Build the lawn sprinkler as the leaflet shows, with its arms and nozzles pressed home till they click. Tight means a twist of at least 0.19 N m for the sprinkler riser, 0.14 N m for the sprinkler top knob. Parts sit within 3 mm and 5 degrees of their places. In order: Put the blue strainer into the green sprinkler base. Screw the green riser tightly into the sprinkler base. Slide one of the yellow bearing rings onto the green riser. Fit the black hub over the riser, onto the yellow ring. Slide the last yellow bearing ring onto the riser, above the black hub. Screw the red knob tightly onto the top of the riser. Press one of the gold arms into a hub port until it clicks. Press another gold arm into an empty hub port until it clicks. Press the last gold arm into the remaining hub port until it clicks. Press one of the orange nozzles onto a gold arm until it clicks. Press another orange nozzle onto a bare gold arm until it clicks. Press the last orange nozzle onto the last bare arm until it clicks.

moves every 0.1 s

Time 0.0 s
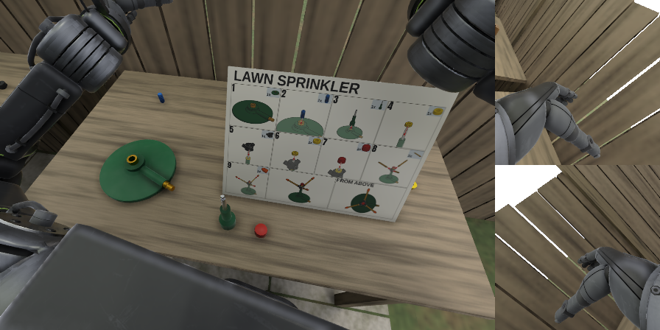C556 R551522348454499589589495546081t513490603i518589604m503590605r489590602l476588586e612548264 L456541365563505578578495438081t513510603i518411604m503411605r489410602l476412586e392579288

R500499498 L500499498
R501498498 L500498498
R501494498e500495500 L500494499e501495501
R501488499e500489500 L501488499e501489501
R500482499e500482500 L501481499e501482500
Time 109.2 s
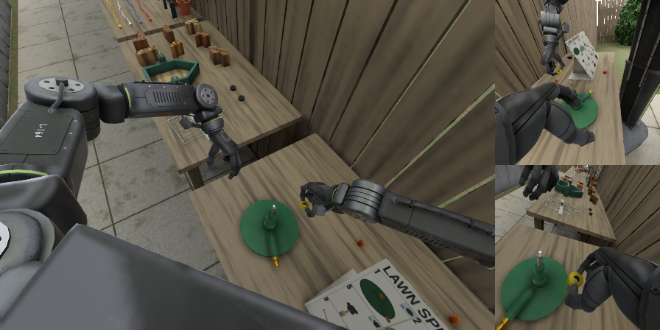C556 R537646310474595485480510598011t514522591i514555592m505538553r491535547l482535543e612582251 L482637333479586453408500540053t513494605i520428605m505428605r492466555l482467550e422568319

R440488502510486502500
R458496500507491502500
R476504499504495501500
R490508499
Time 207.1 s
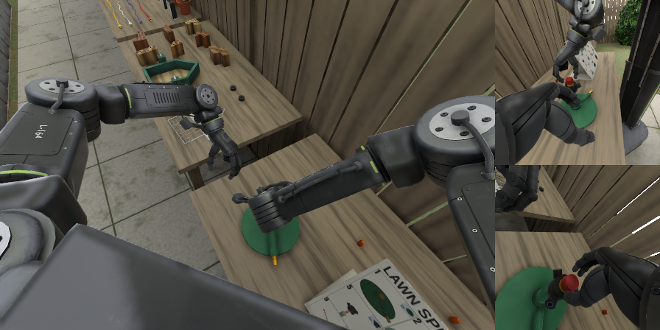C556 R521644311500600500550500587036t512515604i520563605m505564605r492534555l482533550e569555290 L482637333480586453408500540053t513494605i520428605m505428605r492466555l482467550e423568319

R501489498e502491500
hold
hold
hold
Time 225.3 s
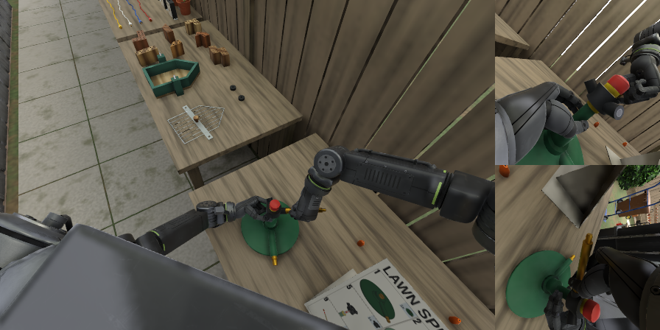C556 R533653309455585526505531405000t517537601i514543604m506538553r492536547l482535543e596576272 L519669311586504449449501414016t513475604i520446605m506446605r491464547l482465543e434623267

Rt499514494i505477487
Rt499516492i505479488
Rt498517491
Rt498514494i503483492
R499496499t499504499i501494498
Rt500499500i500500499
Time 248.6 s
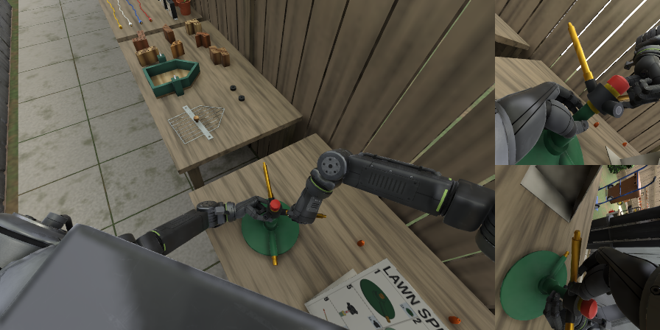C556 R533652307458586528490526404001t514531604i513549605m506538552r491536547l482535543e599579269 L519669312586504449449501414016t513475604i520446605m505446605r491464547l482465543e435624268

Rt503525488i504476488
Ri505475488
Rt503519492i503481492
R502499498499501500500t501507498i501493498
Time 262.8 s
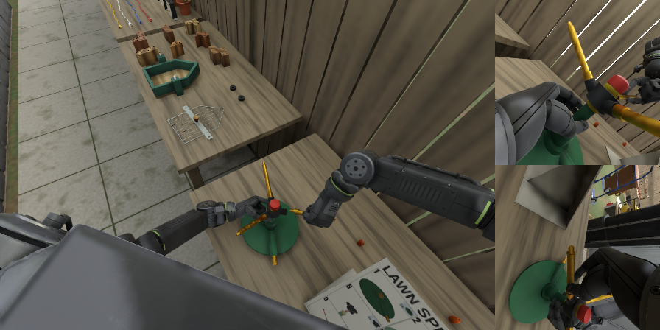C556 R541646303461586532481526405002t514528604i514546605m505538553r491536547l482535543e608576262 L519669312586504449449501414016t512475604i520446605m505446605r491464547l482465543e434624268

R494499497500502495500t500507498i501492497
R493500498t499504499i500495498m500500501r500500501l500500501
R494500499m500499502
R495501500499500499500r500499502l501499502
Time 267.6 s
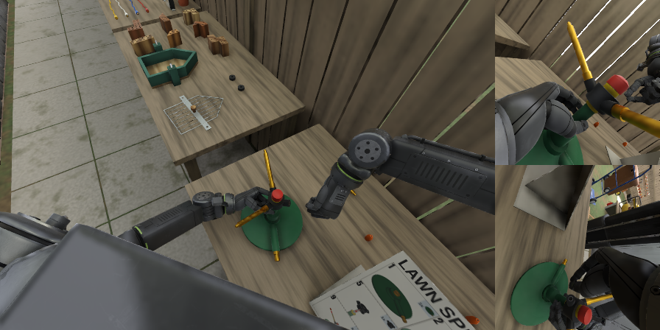C556 R541630303465588531481526405000t512534604i514543605m505537557r492535551l482534546e610567263 L519653312586504449449501414016t512475604i519446605m505446605r491464547l482465543e423620267

Re501506500 L499500499
hold
hold
hold
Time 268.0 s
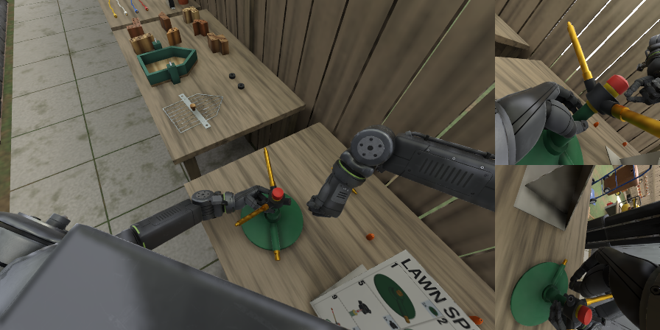C556 R541628303465588531481526405000t512534604i514543605m505537557r492535551l482534546e611567263 L519651312586504449449501414016t512475604i519446605m505446605r491464547l482465543e422620267

R501504503500508500500e501493501
R502506509499518499500t500501500i500499500e501493501
R503499522498531498500t500493500i499508501m500500503r500500502l500500501e500490503
R503487534496540496500t500486500i498516500m500500504
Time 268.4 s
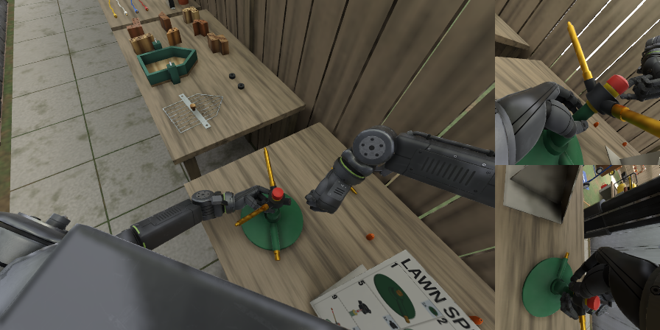C556 R542629308475590537459525412000t512531604i514546606m505537559r492535552l481534547e611565263 L519651312586504449449501414016t512475604i519446605m505446605r491464547l482465543e422620267

R501473545494547495500t501485500i499516500m500500504l501498503
R499465551492549495500t500490500r500500502
R497461553492551495500i499505500l501499502
R497462550492551495500t500499500l500500501
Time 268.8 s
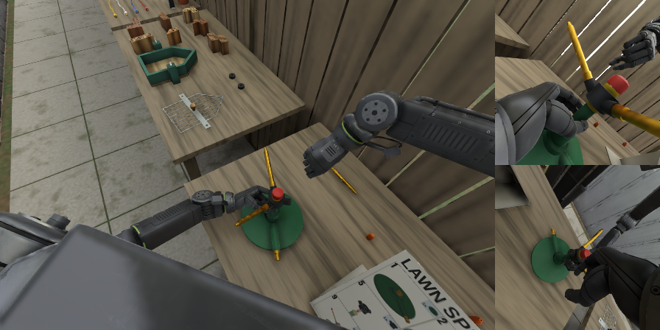C556 R544617325504594534418522448017t512519604i513560606m505537562r492534554l482532549e607559269 L519651312586504449449501414016t512475604i519446605m505446605r491464547l482465543e422620267

R498468543492551496500r500500501
R500476535492551498500
R502488525493551501500r500499501e492484509
R504498517493551503500e498488503
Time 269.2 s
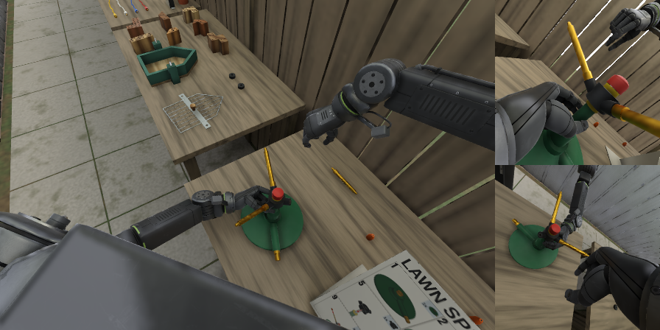C556 R544610337521596516402521503018t512518604i512560606m505537562r492534555l482532550e602552274 L519651312586504449449501414016t513475604i519446605m505446605r491464547l482465543e422620267

R506508511493551504500
R508514509492551506500
R509517510492551506500
R510519511493551506500
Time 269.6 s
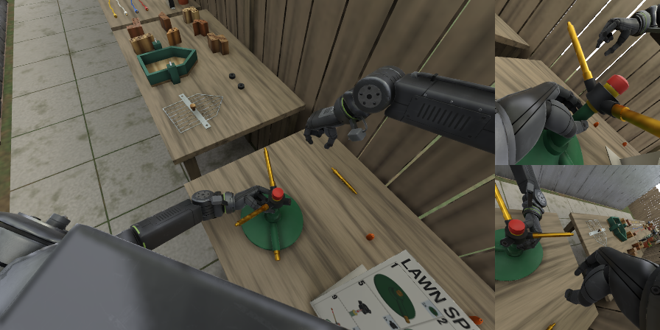C556 R547615340518598493420519558018t512518604i512560606m505537562r492534555l482532550e602551274 L519651312586504449449501414016t512475604i519446605m505446605r491464547l482465543e422620267

R510519513494552505500e495499505
R511519514494552505500e493498507
R512519515495552504500
R514520515496552503500
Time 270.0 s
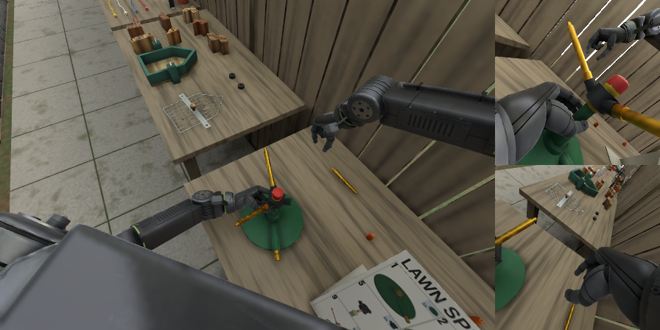C556 R551622345503598478468522592018t512518604i512560606m505537562r492534555l482532550e600551275 L519651312586504449449501414016t513475604i519446605m505446605r491464547l482465543e422620267

R515521513498552501500
R517522510499552500500
R520524505501552498500e488509509
R524527501504552497500e490512507
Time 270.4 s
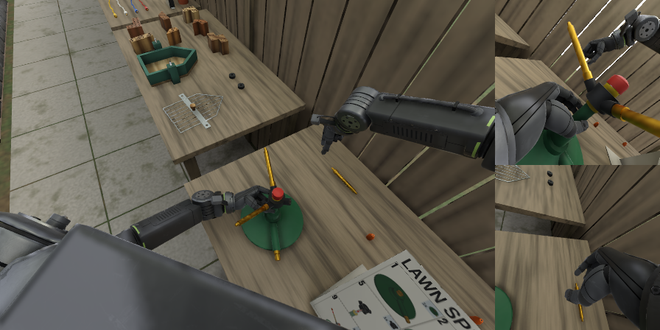C556 R557630349490597479528523593018t512518604i512560606m505537562r492534555l482532550e597553278 L519651312586504449449501414016t513475604i519446605m505446605r491464547l482465543e422619267

R529532494508551495500e495516502
R535536489513549495500e500522498
R543542485520544498500
R550546485526538502500
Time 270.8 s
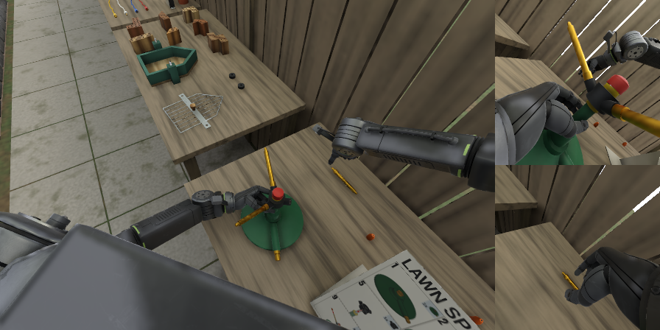C556 R570643346487599503575507565018t512518604i512560606m505537562r492534555l482532550e597560277 L519651312586504449449501414016t513475604i519446605m505446606r491464547l482465543e422620267

R553547489530526508500
R551545492530515512500e525540464
R541537495525506512500
R529526496518502510500
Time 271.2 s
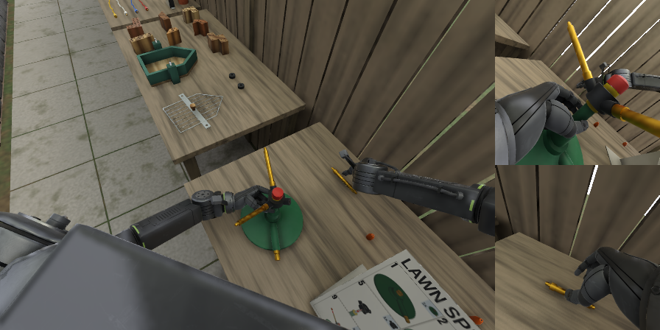C556 R585658346478590538586499551018t512518604i512560606m505537562r492534555l482532550e605573266 L519651312586504449449501414016t513475604i519446605m505446605r491464547l482465543e422620267

R516516497511500507500
R509508498506500504500
R504504499503499502500
hold
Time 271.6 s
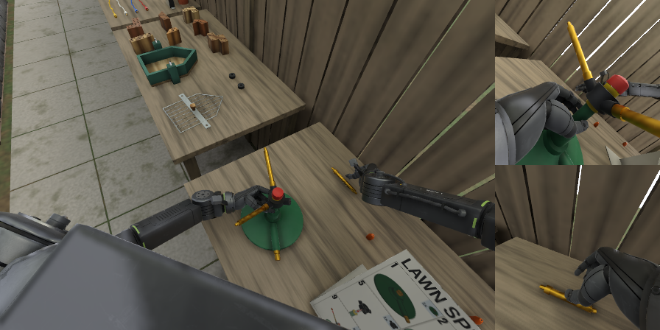C556 R589661346474586544586500552018t512518604i512560606m505537562r492534555l482532550e607578261 L519651312586504449449501414016t513475604i519446605m505446605r491464547l482465543e422620267

hold
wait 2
R496508500
R492516500
R490520501 Lt501482493i499512496
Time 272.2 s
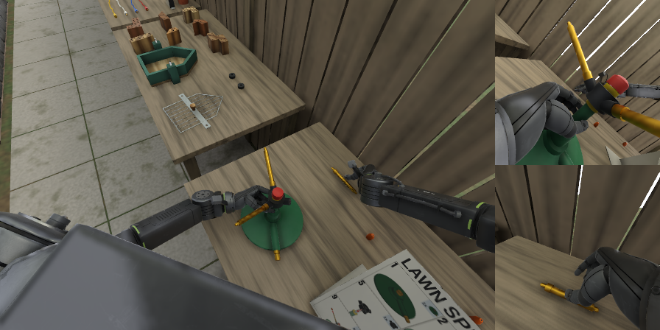C556 R588664346473586544585500552018t512518604i512560606m505537562r492534555l482532550e606580262 L519651312586504449449501414016t513475604i519446605m505446605r491464547l482465543e422620267

R491519502e486520501
R493516502e487519500
R495515502e489516498
R497513502
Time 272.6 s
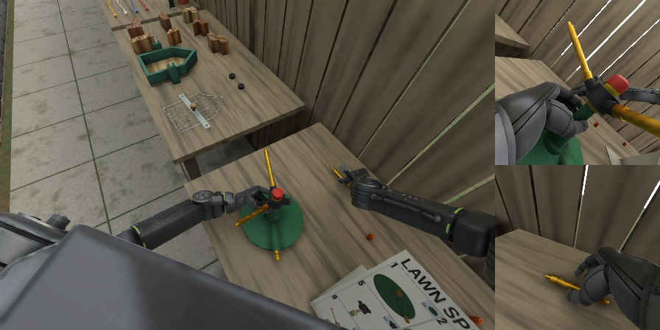C556 R586670347473586544585500552018t512518604i512560606m505537562r492534555l482532550e602587262 L519651312586504449449501414016t513475604i520446605m505446605r491464547l482465543e422620267

R498511501
R498507501
R498504500
hold
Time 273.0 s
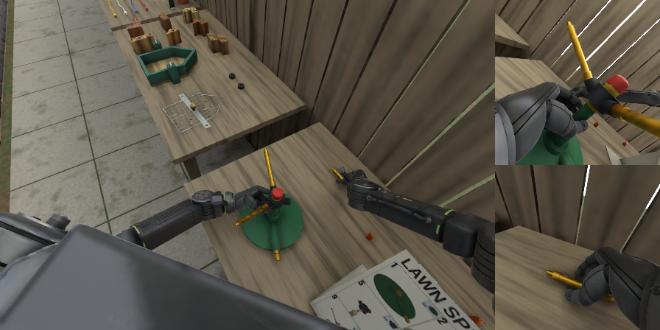C556 R585673348473586544585500552018t512519604i512560606m505537562r492534555l482532550e600589262 L519651312586504449449501414016t512475604i520446605m505446605r491464547l482465543e422620267

Rt500501501i500499500
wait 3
R499502500500500500500i500499499
hold
hold
R499500498t499499500
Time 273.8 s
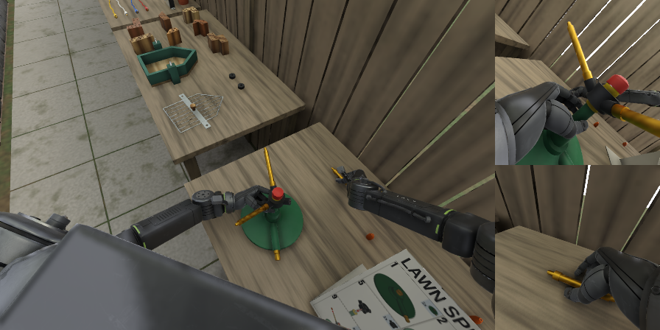C556 R585673348473585544585500552015t514520605i513559605m505537562r492534555l482532550e600589263 L519651312586504449449501414016t512475604i520446605m505446605r491464547l482465543e422620267

R499499497t498503500i500500501
Rt498505500i500497501
R499499498t498505500
Rt499505500i500494500
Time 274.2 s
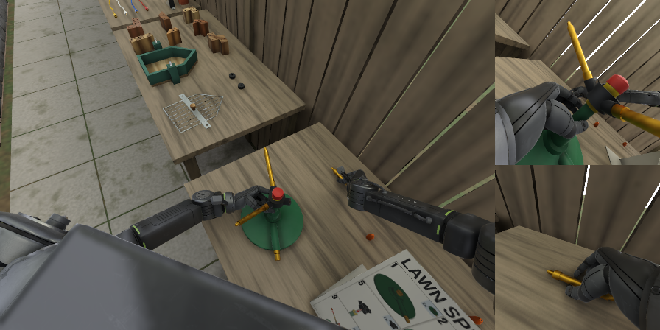C556 R585673347473586544585500552010t513524605i513557606m505537562r492534555l482532550e600589262 L519651312586504449449501414016t512475604i520446605m505446605r491464547l482465543e422620267

Rt499506500i500493500
Rt499506500i500493500
Rt499507499i501493499
Rt499507499i501492499
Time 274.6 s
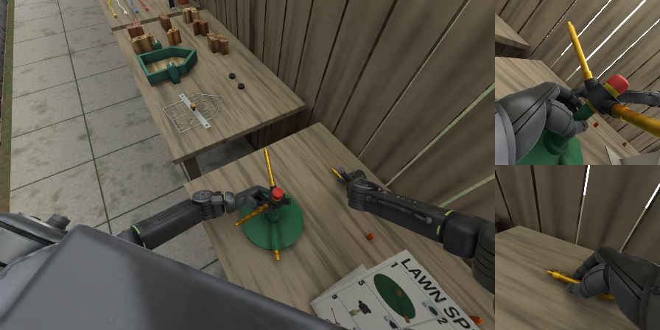C556 R585673347473586544585500552003t514529605i513551606m505537562r492534555l482532550e600589262 L519651312586504449449501414016t512475604i520446605m505446605r491464547l482465543e422620267

Rt499504499i500496499
Rt499508497i501492497m500500499r500500499
Rt500513495i502488495m500500497r500500497l501500498
Ri502489496
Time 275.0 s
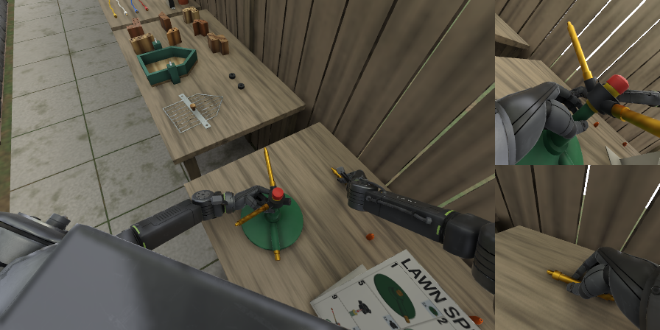C556 R585673347473586544585500552001t514529605i513549605m505537560r492534554l482532549e600589262 L519651312586504449449501414016t512475604i520446605m505446605r491464547l482465543e422620267

Rt500509497i501493498m500500497
Rt500506498i501494498m500500497r500500498l500500498
Rr500500498
Rt500507498m500500498
Rr500501499l500501499
hold
R500498499
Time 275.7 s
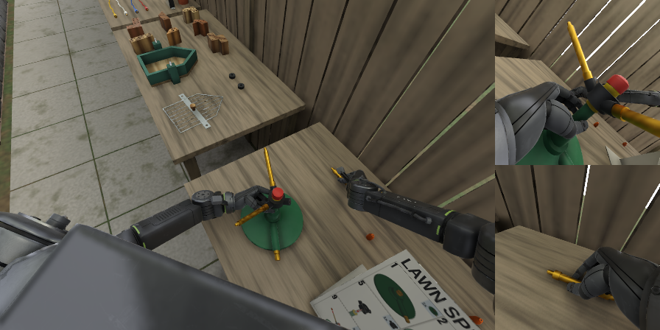C556 R585673347473586544585500552002t514529605i513550605m506537556r492534551l482533546e600589262 L519651312586504449449501414016t512475604i520446605m505446605r491464547l482465543e422620267

R500493499
R499487499
R499484499
R499484499
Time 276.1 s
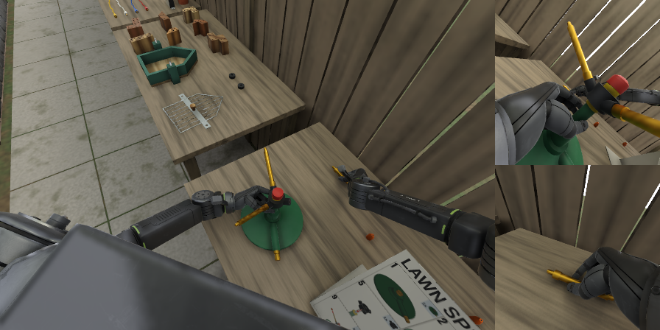C556 R585670347473586544585500552002t513529605i513550605m506537556r492534551l482534546e602587262 L519651312586504449449501414016t512475604i520446605m505446605r491464547l482465543e422620267

R500488499
R499492500
hold
Lt501482494m500511495
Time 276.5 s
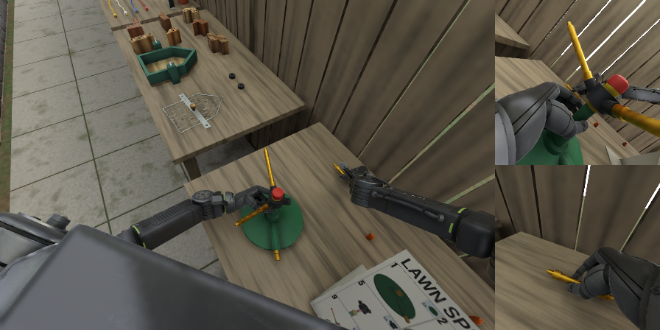C556 R585667347473586544585500552002t513529605i513550605m506537556r492534551l482534546e603586261 L519651312586504449449501414016t512475604i520446605m505446605r491464547l482465543e422620267

R500498499
hold
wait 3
R499497499
R499493499e499492502 L499500499e505496501
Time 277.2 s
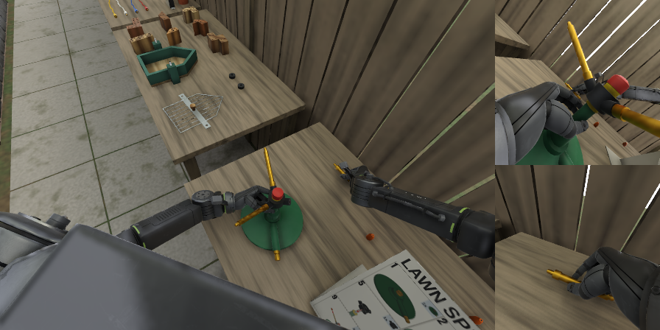C556 R585666347473586544585500552002t513529605i513550605m506537556r492534551l482534546e603585261 L519651312586504449449501414016t513475604i520447605m506446605r491464547l482465543e422620267

R500488499e499487502 Le509492500
R500483499e498483502 Le512488500
R500480499e499481501 Le514485500
R499478499e499478501 Le516483501
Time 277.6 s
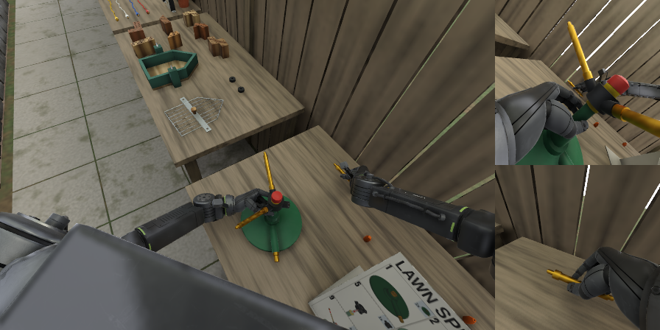C556 R585666347473586544585500552002t513529605i513550605m506537556r492534551l482534546e603586261 L519657312586503449449501414016t513475604i520447605m506446605r491464547l482465543e425622267

R499477499e499477501 Le517482502
R499477499e499477501 Le517482503
R499477499e499478501 Le517482503
R499480499e499481501 Le515484504
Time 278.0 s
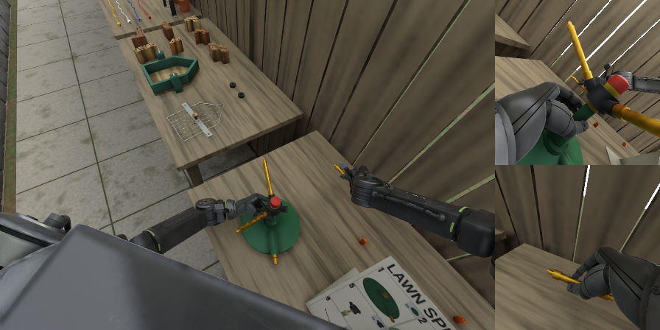C556 R585667347473586544585500552002t513529605i513550605m506537556r492534551l482534546e603586261 L519665312586503449449501414016t513475604i520447605m506446605r491464547l482465543e431624267

R499484499e499485501 L498499499e513487503
R500489499e499490501 Le509491503
R499493499
hold
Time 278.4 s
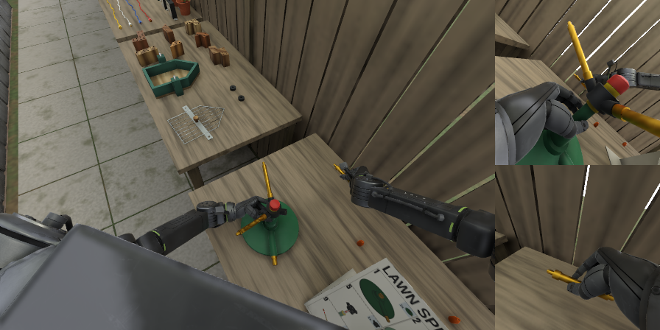C556 R585667347473586544585500552002t513529605i513550605m506537556r492534551l482534546e603585261 L519669312586503449449501414016t513475604i520447605m506446605r491464547l482465543e434624268

Lt502482494
hold
hold
R488493495495504497500
R474488490487508495500
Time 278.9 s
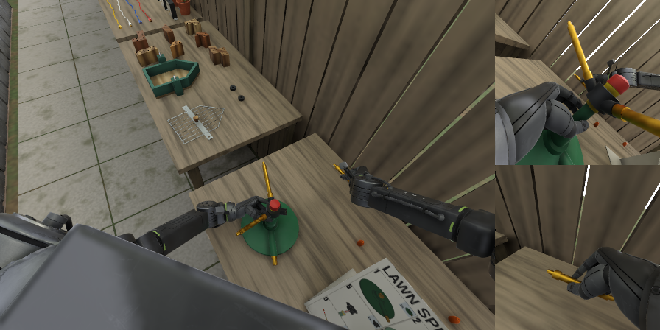C556 R584667347474586543586500551002t513529605i513550605m506537556r492534551l482534546e603585262 L519669312586504449449501414016t513475604i520447605m506446605r491464547l482465543e434624268

R455485487476509494500t502508498r500501499
R442485484467507497500t502509498i501492498m500500499l500501499
R443480473464496505500t502510497i502491497m500500498r500501498e484479526
R451473460466485514500t501511497i502489497l500501498
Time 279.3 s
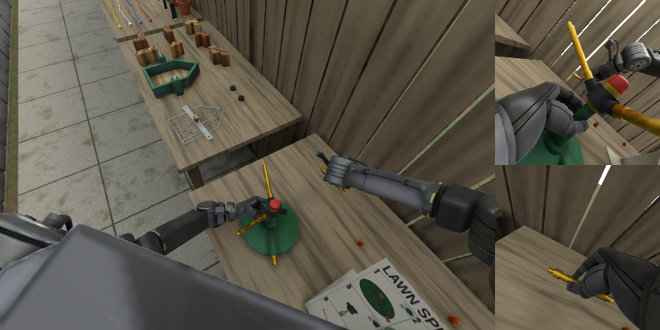C556 R568662340480597515590512543001t515530605i513550606m506537556r492535550l482534545e596580271 L519669312586503449449501414016t513475604i520447605m506446605r491464547l482465543e435624267

R464463451475476520500t500512496i502488496m500500498r499501498 L499499499
R472457448484471522500t501513495i502487495
R476464442492465516500m500501498e537478470
R476475438496461508500r500500499l500500499e529482474
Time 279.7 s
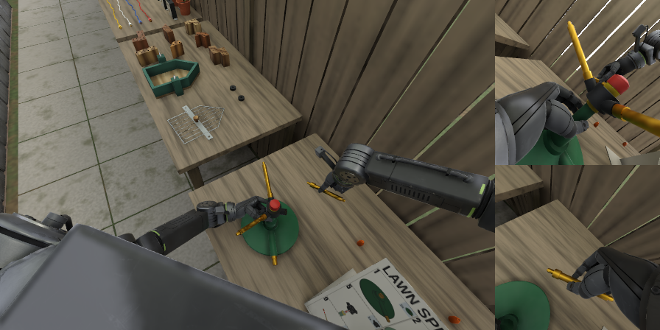C556 R556649323460590483567541562001t514530605i514550606m506537553r491536548l482535544e607571265 L519669312586504449449501414016t513475604i520447605m506446605r491464547l482465543e434624268

R470484441498465495500
R465488452500474486500e492490513
R467493470501485485500e480488527
R473499486501493490500e477487529
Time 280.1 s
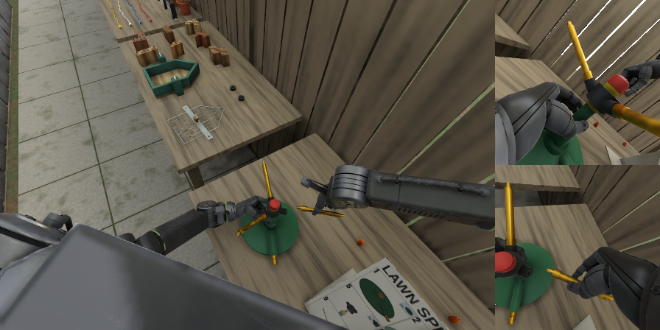C556 R546645305478593472546536581001t515530604i514550606m506538553r491536547l481535543e608567266 L519669312586504449449501414016t513475604i520447605m506446605r491464547l482465543e434624268

R482502496500497495500t500510497i501489496e481489523
R490502499t500507498i500492498e487491515
Rt500505499i500493498m500499502r500500501l501500501
R497500499r500500502l501500502
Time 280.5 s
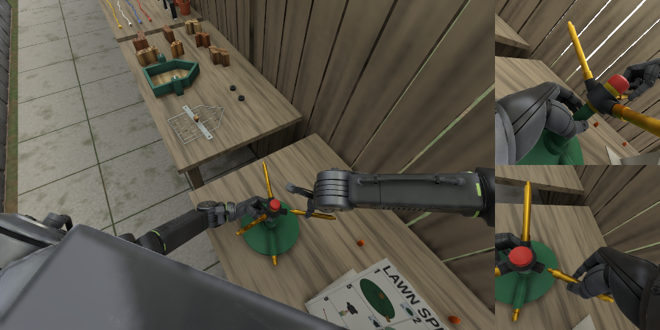C556 R542646304482594471546534582002t514530605i513550606m506538553r491536547l482535543e603564272 L519669312586504449449501414016t513475604i520447605m506446605r491464547l482465543e435624268

Rt500506498i501493498m500499503
Rt500507498
hold
hold
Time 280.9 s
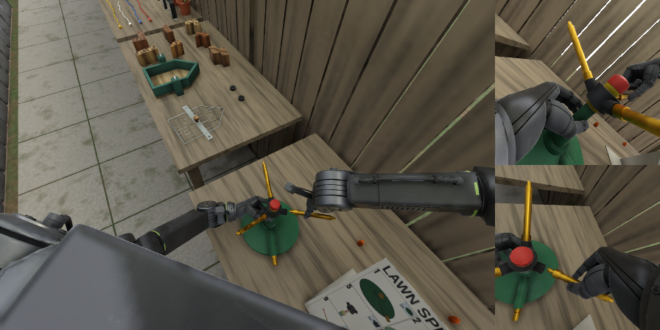C556 R542646304482594471546534582001t514529605i513550606m506537556r491536549l482535545e602564272 L519669312586504449449501414016t513475604i520447605m506446605r491464547l482465543e435624268

R497499498499498500500
R495500498499497500500
R494501499499497500500
R495501500
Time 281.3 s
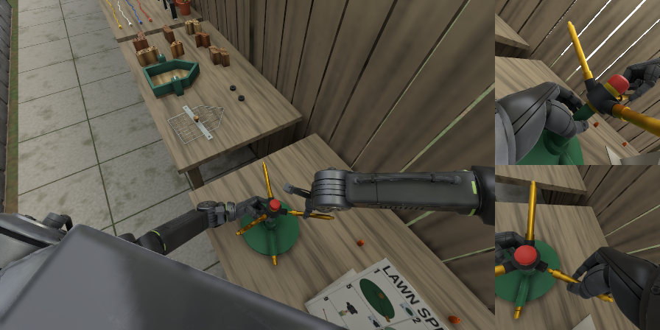C556 R541646304483594470544535583001t514530605i513550606m506537556r491536549l482535545e602564273 L519669312586504449449501414016t513475604i520447605m506446605r491464547l482465543e435624268

R495501501
R496501501
R496502500
R496502500
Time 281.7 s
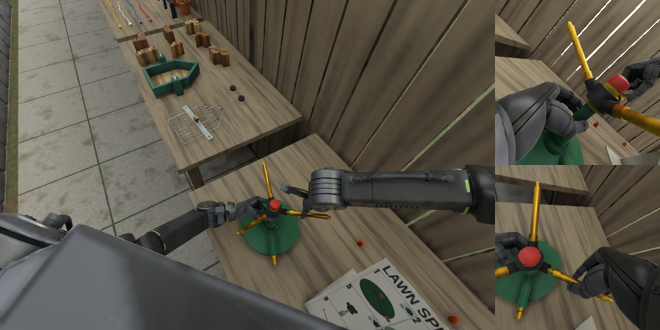C556 R539647305483594469543535583001t514530605i513550606m506537556r491536549l482535545e600565274 L519669312586504449449501414016t513475604i520447605m506446605r491464547l482465543e435624268

R495502500
R495501500
Rr500499501l500499501
R497500500t502508498i501491497r500499500l500499500
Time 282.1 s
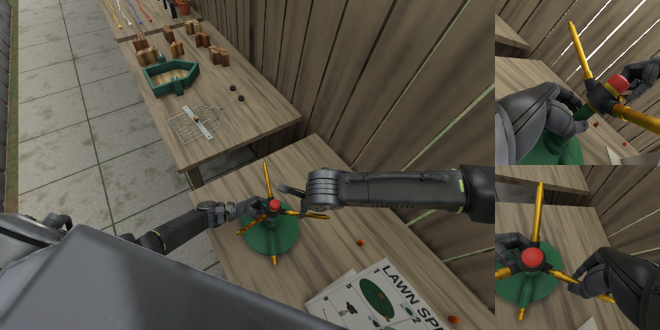C556 R538648305483594469543535583001t513530605i513550606m506537556r492535549l482535545e599565274 L519669312586504449449501414016t513475604i520447605m506446605r491464547l482465543e434624268

Rt503509497i502490496m500500499r500500499
Rt503510497i502489496m500501498l500501499
Rt503512496i502488496r500501498l500501499
R499499499t503513496i502487496m500501498l500501499
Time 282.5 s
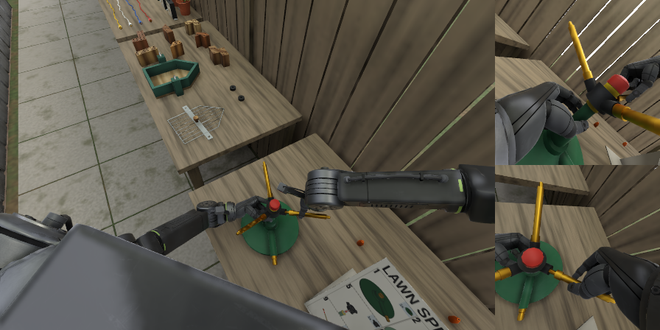C556 R538648305483594469543535583001t513530605i513550605m506538554r492536548l482535544e599565274 L519669312586504449449501414016t513475604i520447605m506446605r491464547l482465543e434624268

R501498498l500500499
R504496497
R507495496t503511497i502489496
R507495496t501507498i501492497
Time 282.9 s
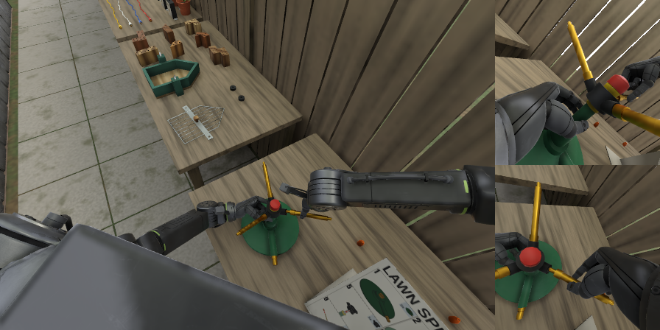C556 R540647305483594469543535583001t514530605i513550606m506538553r492536547l481535543e601565273 L519669312586504449449501414016t513475604i520447605m506446605r491464547l482465543e435624268

R506496497t501506498i501494498m500499501r500500501l501500501
Rm500499502
R501498498r500499502
Rm500500502l500499501
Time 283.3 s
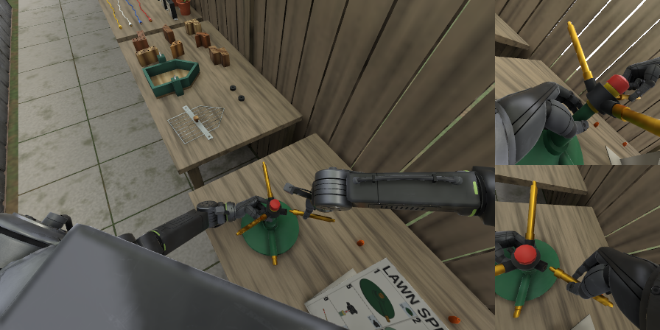C556 R541646304483594469543535583002t514529605i513550606m506537555r492535549l482535544e602564272 L519669312586504449449501414016t513475604i520447605m506446605r491464547l482465543e434624268

hold
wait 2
R498501501497496497500
R496503502495493495500
R495504502495493496500
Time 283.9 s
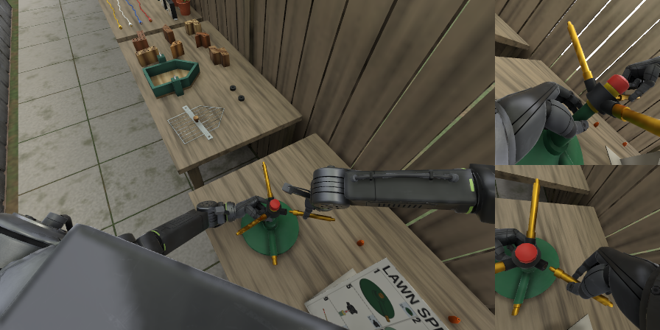C556 R541646304487593466541536584002t514529605i513550606m506537556r492535550l482534545e600564274 L519669312586504449449501414016t513475604i520447605m506446605r491464547l482465543e434624268

R495503501
R496502500
R496501500
R496501500
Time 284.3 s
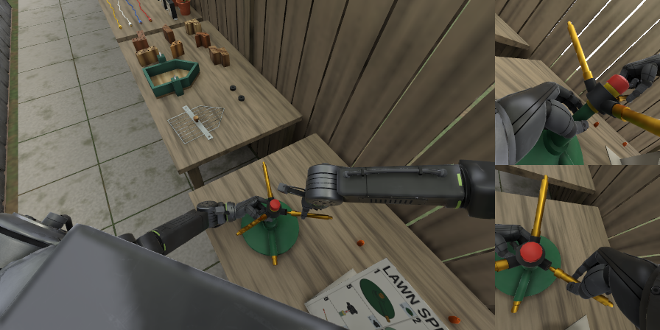C556 R540647305490592463539538584002t514529605i513550606m506537556r492535550l482534545e599564275 L519669312586504449449501414016t513475604i520447605m506446605r491464547l482465543e435624268

R495501501
R495502501e494498505
R495501500e495499504
R497501500
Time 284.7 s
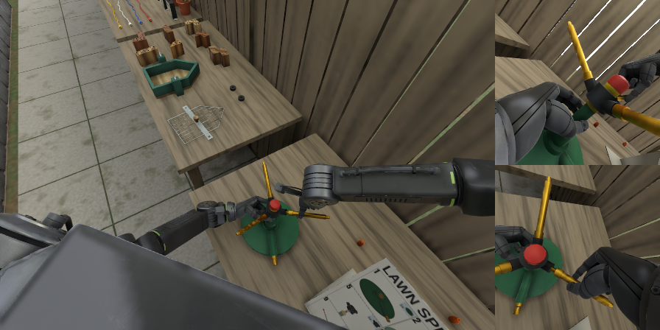C556 R538648305490592463539538584002t514529605i513550606m506537556r492535550l482534545e597564277 L519669312586504449449501414016t513475604i520447605m506446605r491464547l482465543e435624268

hold
hold
Rt500506498i501493498
hold
